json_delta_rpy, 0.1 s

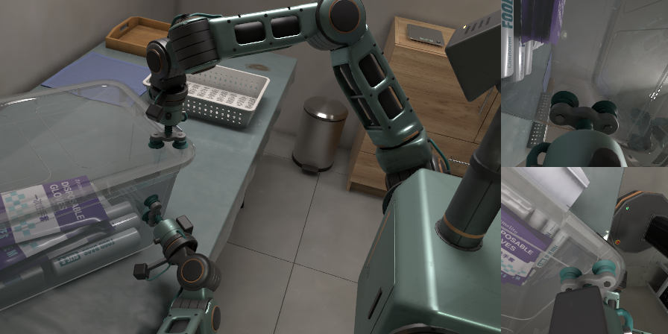R 571 -180 266, -2 -1 -100, -94 -34 3, 0. L 583 -121 144, 80 -59 15, -12 9 99, 0. Camera 289 591 817, 11 -81 -58, -96 -24 15

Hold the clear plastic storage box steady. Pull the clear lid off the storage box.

{"right": {"position": {"x": 0.8, "y": 0.5, "z": 8.6}, "rotation": {"roll": 0.3, "pitch": -0.4, "yaw": 0.1}}, "left": {"position": {"x": 0.3, "y": -0.7, "z": -0.2}}}
